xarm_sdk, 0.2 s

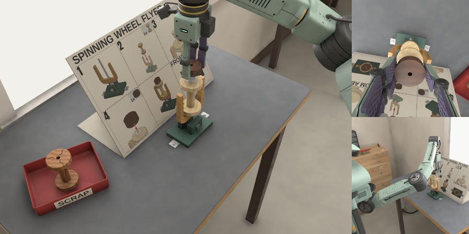R 767 -81 232, 0 0 -100, -10 100 0, 46. Base. Camera 409 510 763, 40 -58 -72, -83 -56 -1
arm.set_servo_cartesian([767.3, -81.2, 231.8, -179.9, 0.0, -174.5])
arm.set_gripper_position(324)
base.move(0.0, 0.0, 0.0)

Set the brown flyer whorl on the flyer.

arm.set_servo_cartesian([766.4, -81.7, 227.8, -179.9, 0.0, -174.5])
arm.set_gripper_position(269)
base.move(-0.1, 0.2, 0.0)
